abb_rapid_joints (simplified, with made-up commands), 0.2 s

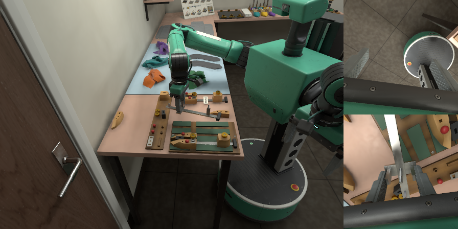R joints 112 30 -96 102 -72 91 -65, 549 -90 944, 1 0 -100, 70 71 1, 47. L joints 149 74 -114 117 120 -112 46, 399 400 1058, 0 0 -100, 0 -100 0, 110. Torso joints 454. Base. Camera 828 599 1492, -25 -74 -63, -93 37 -7
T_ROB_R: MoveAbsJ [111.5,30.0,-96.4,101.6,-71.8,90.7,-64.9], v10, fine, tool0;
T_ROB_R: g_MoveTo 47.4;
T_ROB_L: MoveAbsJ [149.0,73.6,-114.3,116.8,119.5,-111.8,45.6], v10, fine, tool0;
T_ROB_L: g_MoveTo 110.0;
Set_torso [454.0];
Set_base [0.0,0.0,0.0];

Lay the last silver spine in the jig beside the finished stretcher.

T_ROB_R: MoveAbsJ [110.9,27.4,-94.7,103.1,-71.4,90.6,-68.8], v200, fine, tool0;
T_ROB_R: g_MoveTo 37.5;
Set_base [-0.1,0.0,0.0];
